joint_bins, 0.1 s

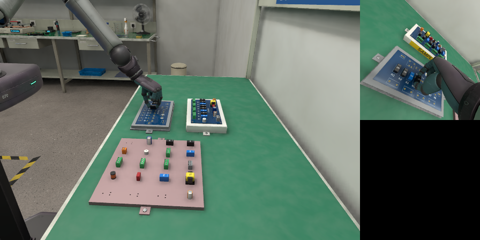R joints -69 58 -32 101 128 -5 -72, 488 321 32, 1 0 -100, 100 -1 1, 9, tips 15 31 124, 15 65 126, 7 45 62, -10 43 56, -22 42 51. Torso joints 731. Base. Camera 646 -589 422, -4 89 -45, 100 6 2

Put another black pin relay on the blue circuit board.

128 129 127 128 128 129 129 0 128 128 128 128 128 128 128 128 128 128 128 128 128 128 128 128 128 128 128
